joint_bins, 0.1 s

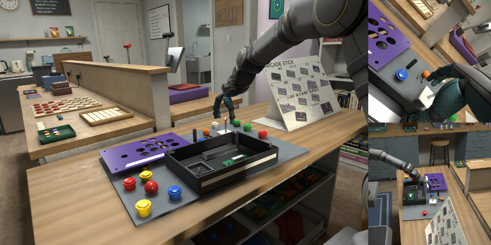R joints 22 25 4 88 15 32 -25, 584 -144 120, 1 0 -100, 100 -8 1, 66, tips 12 0 104, 20 78 106, 5 79 106. Torso joints 447. Base. Camera 11 336 358, 82 -47 -31, -51 -86 -6

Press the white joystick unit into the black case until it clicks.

125 143 125 103 125 138 135 209 128 128 128 128 128 128 128 128 128 128 128 128 128
